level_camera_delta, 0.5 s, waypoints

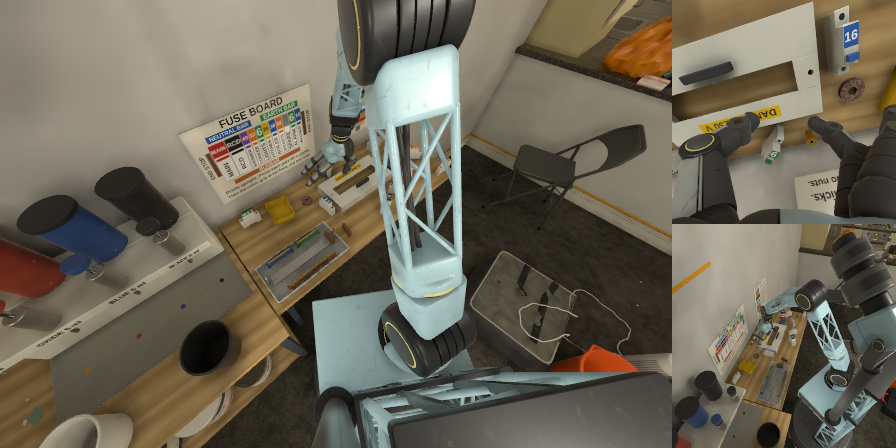R -3 656 688, -9 99 8, -92 -5 -39, 66, tips 0 -46 176, 30 124 157, 0 44 178, -30 125 157. Camera 756, 0 83 55, 100 0 0

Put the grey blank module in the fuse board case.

R551500628507431504501t500500500i500500501m500501500r500500500
